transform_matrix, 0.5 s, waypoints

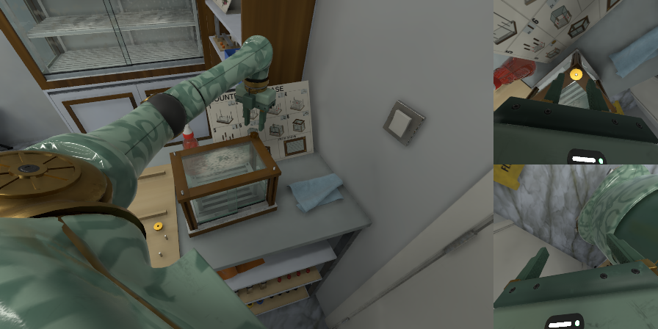R -9 -254 641, 1 0 -100, -32 95 -1, 110. L 533 451 1106, -1 1 -100, 19 -98 -1, 42. Base. Camera 87 57 1517, 51 49 -71, 69 -72 0
right matrix: -0.947 -0.322 0.011 -0.009 -0.322 0.947 -0.003 -0.254 -0.009 -0.006 -1.000 0.641; gripper: 0.110
left matrix: 0.981 0.193 -0.008 0.533 0.193 -0.981 0.008 0.451 -0.006 -0.010 -1.000 1.106; gripper: 0.042
base: 0.000 0.000 0.000

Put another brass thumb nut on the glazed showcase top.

right matrix: -0.947 -0.322 0.011 -0.009 -0.322 0.947 -0.003 -0.254 -0.010 -0.006 -1.000 0.641
left matrix: 0.981 0.193 -0.013 0.534 0.193 -0.981 0.003 0.452 -0.012 -0.005 -1.000 1.145
